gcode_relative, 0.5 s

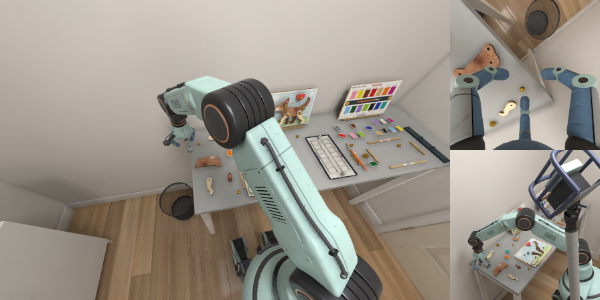R 527 283 74, 0 0 -100, 95 32 0, 61, tips 0 -38 140, 34 19 141, -34 19 141. Base. Camera 46 195 665, 57 -12 -81, -21 -98 0

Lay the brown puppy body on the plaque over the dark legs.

G91 G1 X-23.4 Y-16.1 Z-6.6 A-0.1 B0.3 C-37.5 S61.9
M100 (thumb) 0.0 0.1 -0.5
